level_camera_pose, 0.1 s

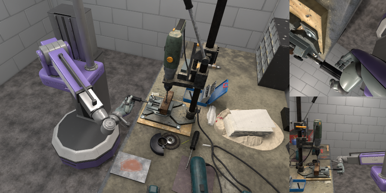R -57 812 802, 40 -51 76, 17 86 49, 37, tips 15 22 122, 21 74 123, 4 74 123, -13 74 120, -27 76 107. Camera 1718, 1 70 71, 100 -2 0
R486703450540449576517586549037t500500500i500500500m500500500r500500500l500500500

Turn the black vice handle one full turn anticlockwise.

R486703450540449576517586549025t500507500i500491500m500494500r500492500l500492500
